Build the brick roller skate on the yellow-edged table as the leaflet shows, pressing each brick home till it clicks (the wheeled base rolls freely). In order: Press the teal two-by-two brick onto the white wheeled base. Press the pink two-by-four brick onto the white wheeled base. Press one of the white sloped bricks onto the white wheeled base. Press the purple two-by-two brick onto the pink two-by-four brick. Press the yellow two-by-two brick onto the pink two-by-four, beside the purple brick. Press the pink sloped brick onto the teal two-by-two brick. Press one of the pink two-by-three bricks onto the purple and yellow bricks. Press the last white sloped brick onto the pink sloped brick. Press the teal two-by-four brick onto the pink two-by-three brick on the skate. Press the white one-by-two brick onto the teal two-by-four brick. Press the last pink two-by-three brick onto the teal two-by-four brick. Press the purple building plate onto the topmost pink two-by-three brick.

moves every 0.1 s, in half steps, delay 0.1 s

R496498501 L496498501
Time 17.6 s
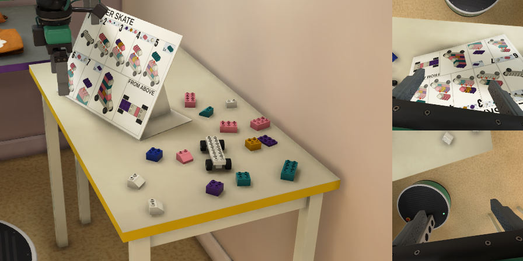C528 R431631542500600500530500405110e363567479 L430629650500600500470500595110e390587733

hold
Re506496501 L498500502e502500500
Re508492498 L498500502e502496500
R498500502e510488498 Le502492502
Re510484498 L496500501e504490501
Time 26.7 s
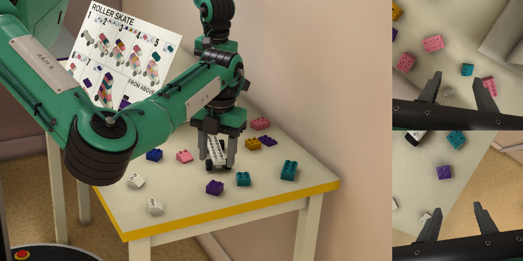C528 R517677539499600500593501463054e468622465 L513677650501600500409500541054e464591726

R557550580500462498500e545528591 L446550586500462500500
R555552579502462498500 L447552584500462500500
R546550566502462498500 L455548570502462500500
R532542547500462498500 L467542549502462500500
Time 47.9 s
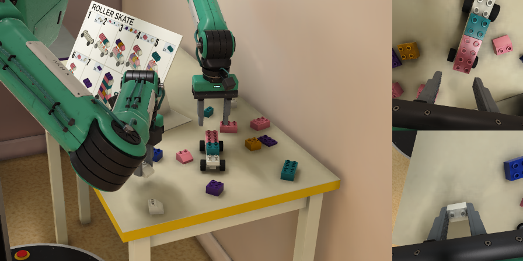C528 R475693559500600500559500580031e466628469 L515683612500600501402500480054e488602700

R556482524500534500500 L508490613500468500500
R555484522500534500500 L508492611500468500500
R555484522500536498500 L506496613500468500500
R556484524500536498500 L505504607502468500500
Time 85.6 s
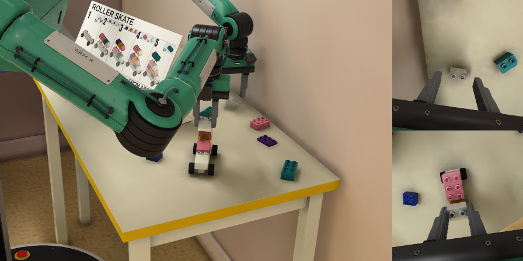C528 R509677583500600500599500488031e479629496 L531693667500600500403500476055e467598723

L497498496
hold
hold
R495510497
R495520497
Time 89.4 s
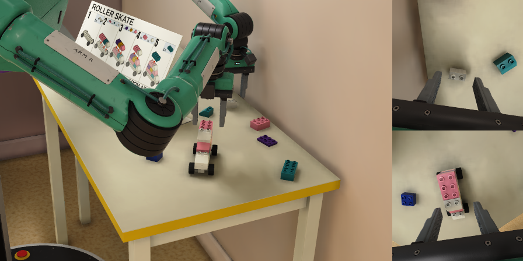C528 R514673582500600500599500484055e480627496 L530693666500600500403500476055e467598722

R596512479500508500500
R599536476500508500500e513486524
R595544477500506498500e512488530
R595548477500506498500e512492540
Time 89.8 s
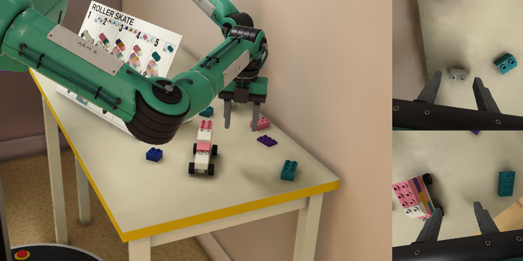C528 R535678577499600500598501478055e483624501 L531693666500600500403500476055e467597722

R594550479500508498500e512496551
R594552479500508498500e515494562
R588552480500508498500
R568546482500508498500
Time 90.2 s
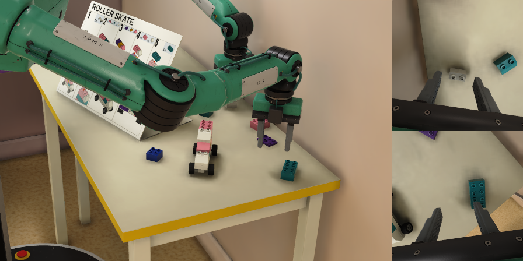C528 R555689573499600500596501473055e486622513 L531693667500600500403500476055e467598722

R545538489500506498500
R519522494
R504506497500502498500
R497500496
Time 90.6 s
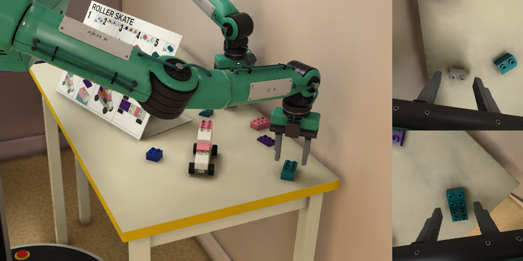C528 R561695572499600500595501470055e486622520 L531693667500600500403500476055e467598723

hold
hold
hold
R496510501
R496522499
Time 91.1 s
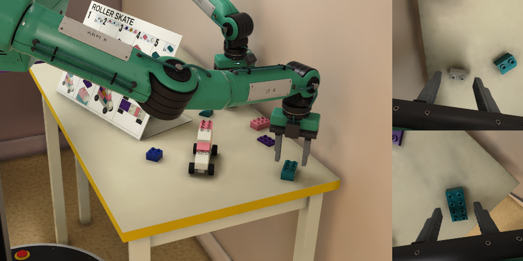C528 R561695571500600499595500469055e486622520 L531693666500600500403500476055e467598723

R496528499
R497524496
R498518498
R498510498
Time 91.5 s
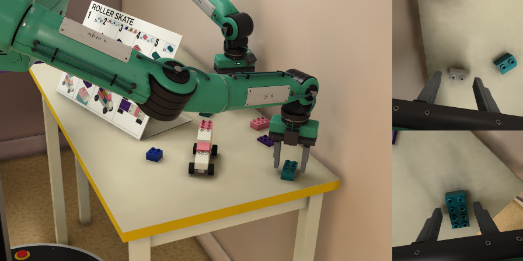C528 R561701571500600499595500469055e485624523 L531693667500600500403500476055e467598723

hold
hold
hold
R497498496500500500460
R497498496500500500460
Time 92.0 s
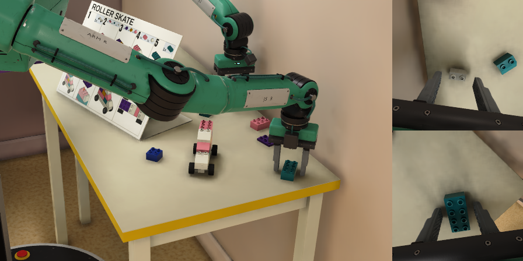C528 R561702572500600499595500470055e485625523 L531693666500600500403500476055e467598722

R498498498500500500460
R498498498500500498490
R492484500500498498490
R482460502500496500490
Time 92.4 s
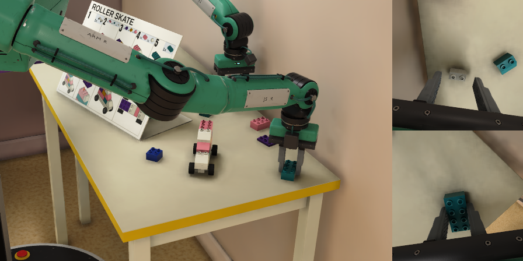C528 R561702572500600499595500470031e485625522 L531693667500600500403500476055e467598722

R465440509502496500500
R438434518502494500500e501494445
R417438525500492500500
R410440528500492502500
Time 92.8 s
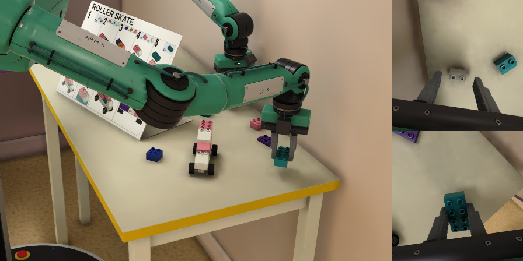C528 R552690575501600500596499474031e484624510 L531693666500600500403500476055e467597723

R408444531500492502500
R406446531500492502500
R404450531500492502500
R404452531500492502500
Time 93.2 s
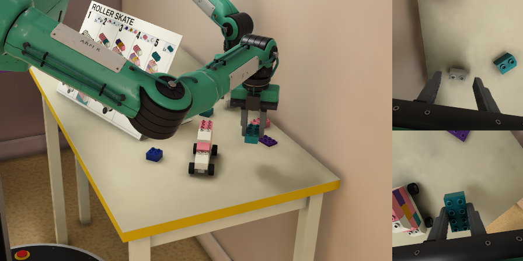C528 R535680581501600500598499479031e483625504 L531693667500600500403500476055e467598722

R404460531500492502500e499500496
R400474532500492502500
R418496527500492502500
R450524516500492500500
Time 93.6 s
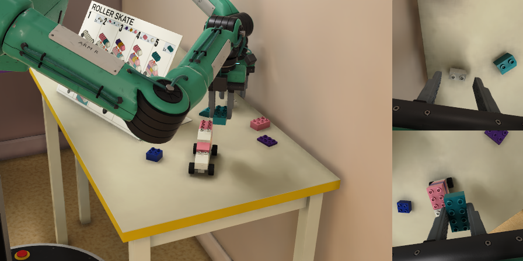C528 R513672588500600500599500485031e482627502 L531693666500600500403500476055e467598722

R479532508500494500500
hold
hold
hold
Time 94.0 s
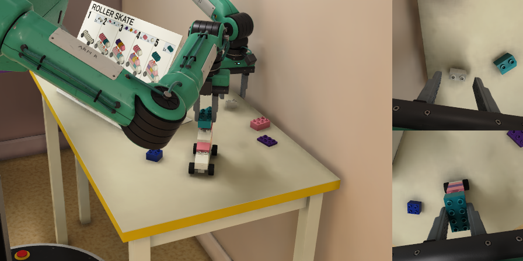C528 R509677590500600499599500489031e481629503 L531693666500600500403500476055e468598722

hold
hold
R500506498 L498504498
R498510498500502500500 L498508500
R498510498 L496510501500498500500
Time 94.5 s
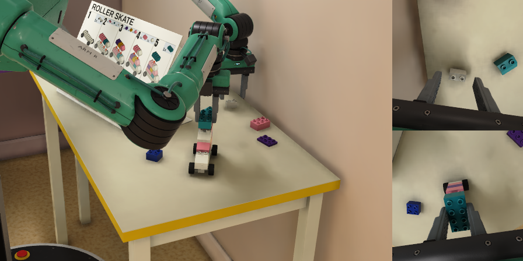C528 R509678590500600499599500488031e480629503 L531694667500600500403500476055e468598722

R498504500 L496510499
R498502500 L496512499
R498502498 L498512498
R498510498 L498510498
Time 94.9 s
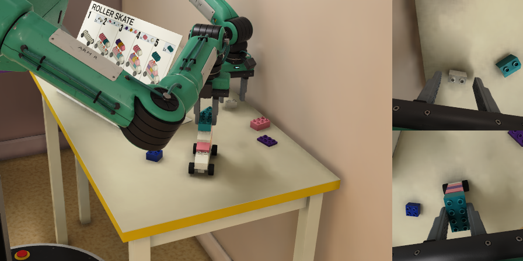C528 R509679590500600499599500488031e480630503 L530697667500600500403500475055e468599722

R498520498 L498510498e511498492
R498526498 L500510498e509502492
R497530496 L502508498e505504495
R497528496 L500506498
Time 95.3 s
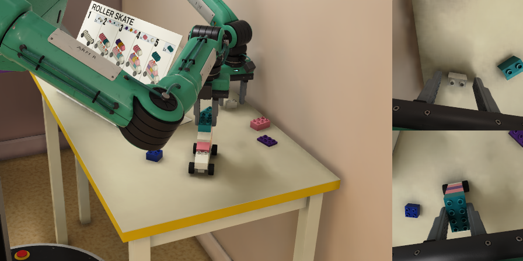C528 R509680591500600499599499488031e480630504 L530699667500600500403500475055e469600721

R497526496 L500502500
R497518495 L500502500
R497508495 L500502498
R497506496
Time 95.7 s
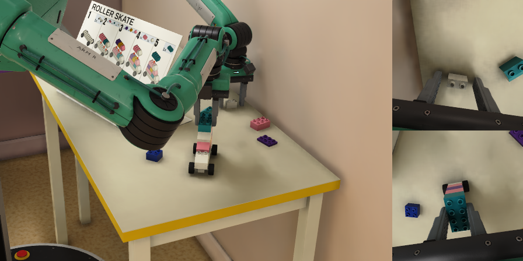C528 R509680590500600499599500488031e480630503 L530700667500600500403500475055e469600720

hold
hold
hold
R497502496502500500524 L498498500500500500460
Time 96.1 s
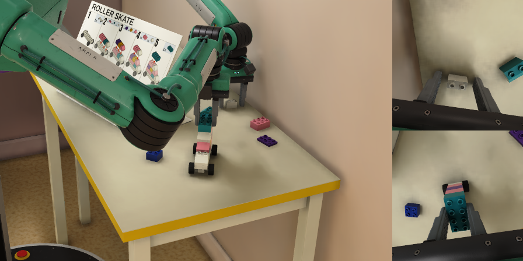C528 R509680590500600499599500488031e480630503 L530700667500600500403500475055e469600721

R497500496 L498498500500500500460
R498498498 L498498498502500498460
L497496496502500498469
L498498498500500500500
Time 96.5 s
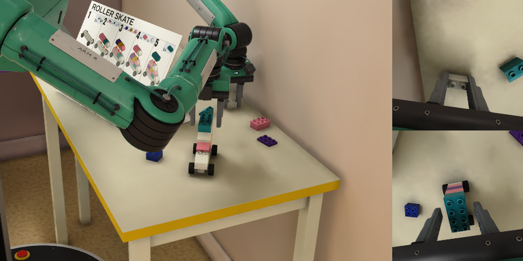C528 R509680590500600500599500488055e480630503 L530700667500600501403501475031e469600721

hold
hold
hold
R497470496 L496474491500502500500
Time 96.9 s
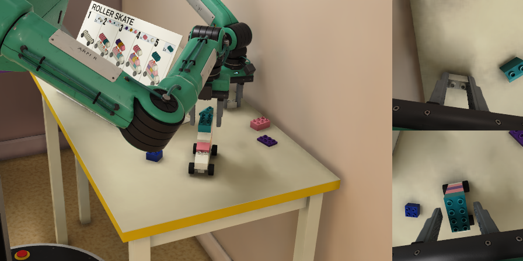C528 R509680590500600500599500488055e480630503 L530700667500600500403500475031e469600721

R494446489 L493450477500506500500
R478442462 L486440450500508500500
R463458428 L476444423500508500500
R455482407 L474450409502510500500
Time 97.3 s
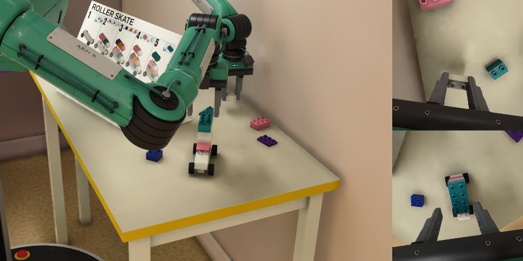C528 R505669583501600500599499488055e479627495 L528690657500600500402500480031e470597720

R450502402 L475454407500510500500
R450516404 L473458407500510500500e540492464
R451522406 L473460407500510500500
R451528406 L473460407500510500500
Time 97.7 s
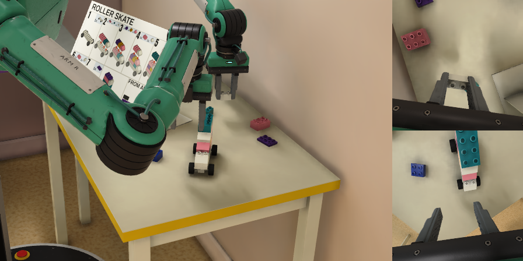C528 R495672562501600500599499488055e470629474 L523681638501600501401501488031e478595714

R451534406 L473460405500510502500
R454544411 L473460405500510500500
R458554425 L473460405498512500500
R472558451 L473460407498512500500e546492434
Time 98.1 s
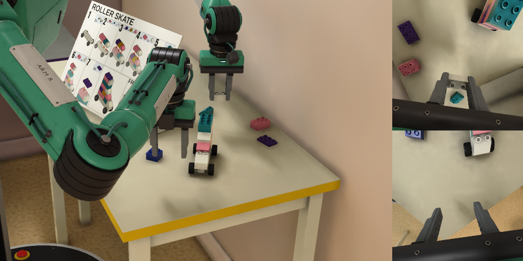C528 R486681544500600500599500488055e455629457 L517672618500600501400500496031e487595703

R487550478 L473462407500510500500e547486429
R497530495 L473464405500510500500
L473470405500510500500
L473482405500510500500
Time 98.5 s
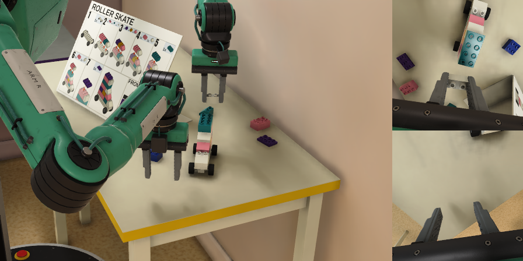C528 R484688541500600500599500488055e451631455 L512665597500600501400500503031e496593687

L474498411498510500500
L482520440498510500500
L491534473500510500500
L495528495
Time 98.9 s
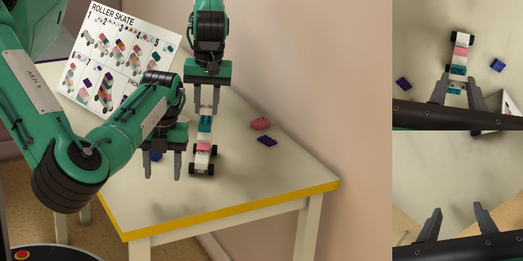C528 R484688541500600500599500488055e451631455 L508668584500600501401500511031e501596675

hold
hold
hold
hold
hold
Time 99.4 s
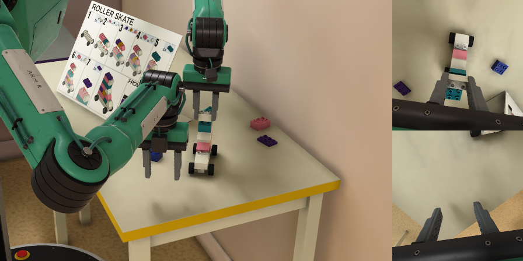C528 R484688541500600500599500488055e451631455 L508670584500600501401500511031e501597674

hold
R499500504 L499498504
hold
hold
hold
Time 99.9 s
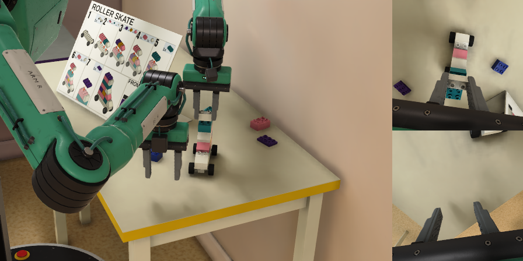C528 R484688541500600500599500488055e451631455 L508670584500600501401500511031e501597675

L498506502
L499512504
L499510504
L498504502
L496502501
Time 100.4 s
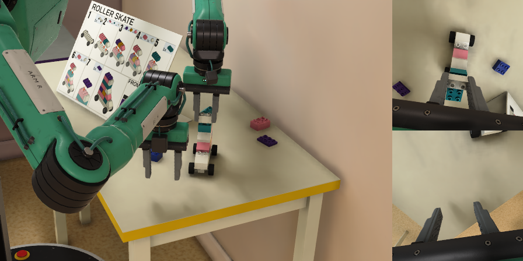C528 R484688541500600500599500488055e451631455 L508672585500600501401500511031e500598675

L496504501
L498510500
L498518502
L498524502500500500500
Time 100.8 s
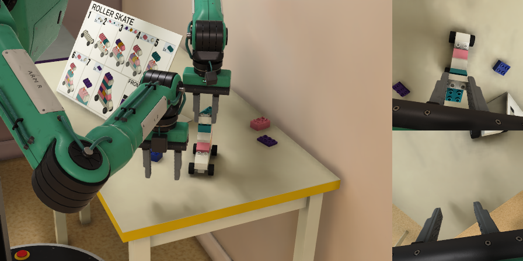C528 R484688541500600500599500488055e451631455 L508672584500600501401500511031e500598675

L497528505
L497530505
hold
L497522505
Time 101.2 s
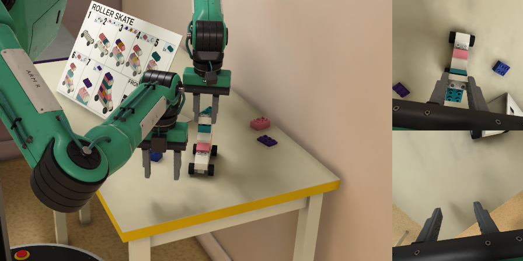C528 R484688541500600500599500488055e451631455 L508672584500600500401500511031e500598675

L497516507
hold
hold
hold
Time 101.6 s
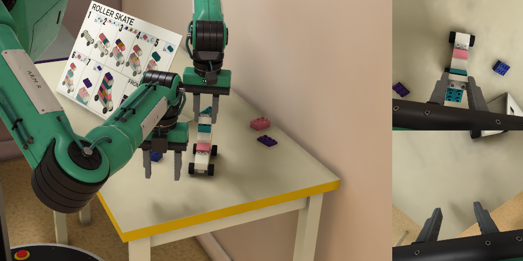C528 R484688541500600500599500488055e452631455 L508672584500600500401500511031e500598675

R500498500
L498514502
L498506502
L496500503
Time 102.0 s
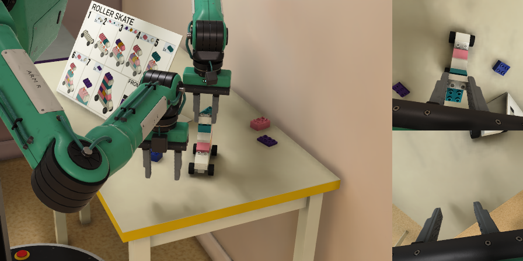C528 R484688541500600500599500488055e451631455 L508672584500600500401500511031e500598675

L496498503
hold
L498498500
L498500500
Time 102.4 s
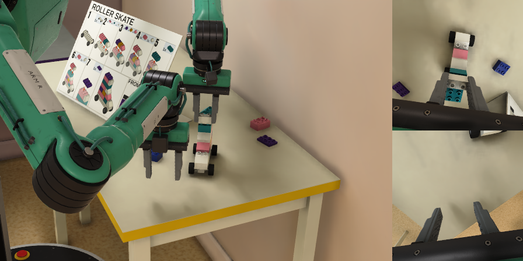C528 R484688541500600500599500488055e451631455 L508672585500600501401500511031e500598675

L498502500
L498504500
L498512500
L498518500
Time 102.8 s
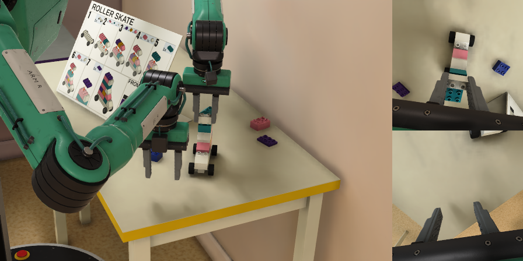C528 R484688541500600500599500488055e451631455 L508672584500600500401500511031e500598675

L498526502
L499530504
L499532506
hold
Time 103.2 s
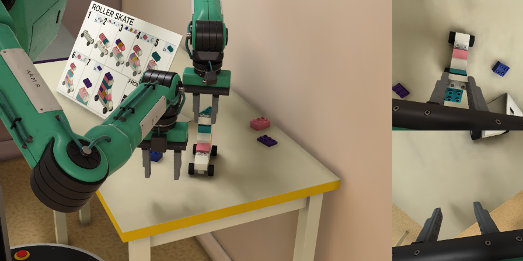C528 R484688541500600500599500488055e451631455 L508672584500600500401500512031e500599675

L499524506
L497516507
hold
hold
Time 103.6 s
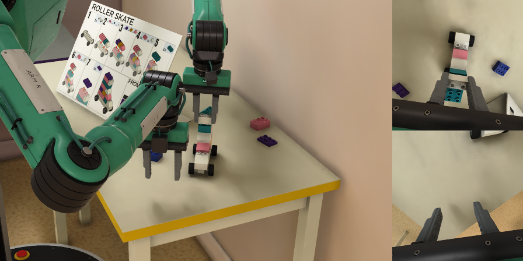C528 R484688541500600500599500488055e452631455 L508672584500600500401500511031e500599675

hold
L498514502
hold
L498506502
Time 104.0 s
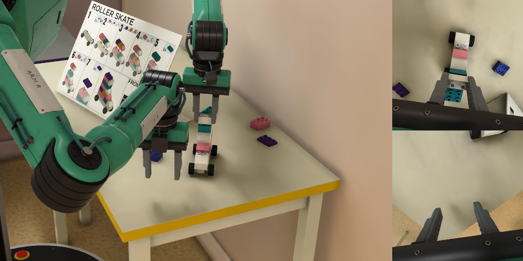C528 R484688541500600500599500488055e452631455 L508672584500600500401500511031e500599675

L499500504
L498498502
hold
hold
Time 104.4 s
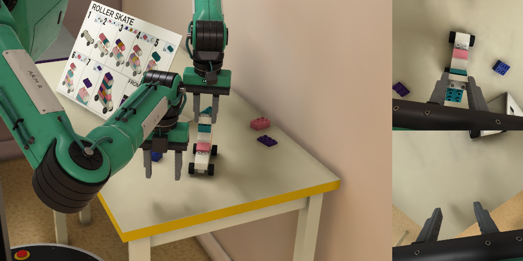C528 R484688541500600500599500488055e451631455 L508672584500600501401500511031e500598675

L498500500
L498502500
L498504500
L498510500
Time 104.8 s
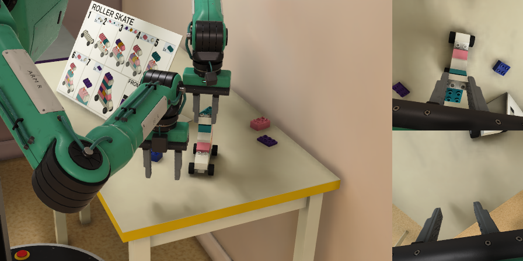C528 R484688541500600500599500488055e451631455 L508672584500600501401500511031e500599675

L498518500
L498522502e500506498
L496526503
L497526505500498500500
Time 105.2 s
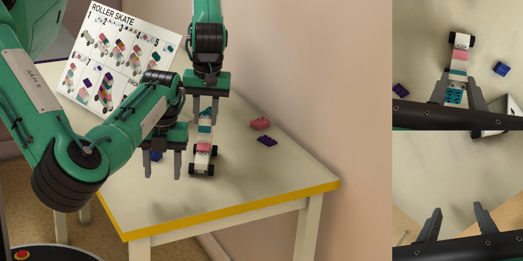C528 R484688541500600500599500488055e451631455 L508673584500600501401500511031e500599674

hold
L499518504
L499508504
hold
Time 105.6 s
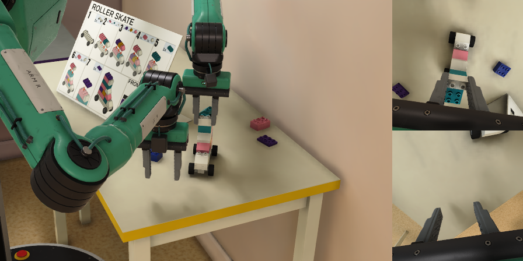C528 R484688541500600500599500488055e451631455 L508673584500600501401500511031e500598674

hold
L496506503
hold
hold
